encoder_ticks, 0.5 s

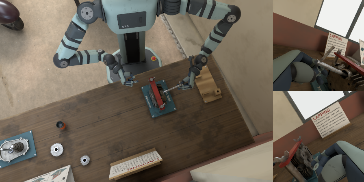R joints 49 45 58 131 -67 25 -70, 379 -14 100, 28 95 -17, 96 -29 -1, 0, tips 17 37 67, 15 40 104, 5 37 62, -8 34 55. L joints 101 70 18 115 -48 -6 -36, 448 207 109, 19 -93 -30, -98 -17 -11, 0, tips 13 -52 97, 19 -36 103, 4 -25 95, -9 -37 46. Torso joints 770. Base. Camera 834 -45 1335, -31 2 -95, 13 99 -2
2609,2558,2706,3540,1287,2333,1252,0,17,37,67,15,40,104,5,37,62,-8,34,55,3197,2850,2255,3359,1506,1984,1641,0,13,-52,97,19,-36,103,4,-25,95,-9,-37,46,770,0,0,2048

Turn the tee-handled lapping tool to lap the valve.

2608,2556,2705,3531,1288,2331,1258,0,18,37,68,15,40,104,5,37,62,-8,34,55,3614,2883,2200,3484,2182,2055,2356,0,20,-72,81,14,-21,94,3,-23,94,-9,-36,47,773,0,0,2048
